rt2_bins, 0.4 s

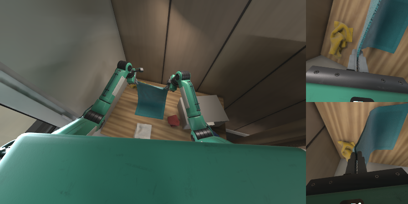R 663 -80 1062, 29 37 -89, -96 13 -26, 3. L 701 170 1066, 24 -21 -95, -97 3 -25, 3. Base. Head 3 58. Camera 126 4 1702, 53 3 -85, 5 -100 0

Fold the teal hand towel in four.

0 150 124 98 130 138 129 242 151 125 98 129 138 128 251 128 128 128 128 128
